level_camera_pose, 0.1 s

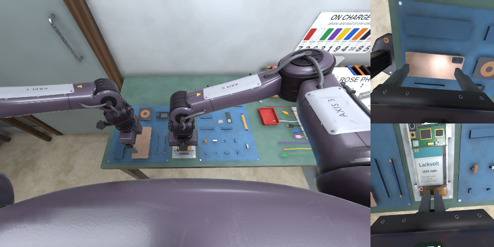R -7 617 230, 0 100 0, 100 0 2, 8. L -216 600 262, 0 100 0, -2 0 100, 104. Base. Head 0 60. Camera 659, 0 87 49, 100 0 0
R498654307500600500600500502008 L446650315500600500498500600104 B500500500 E500500

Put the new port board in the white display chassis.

R499655307500600500600500502000
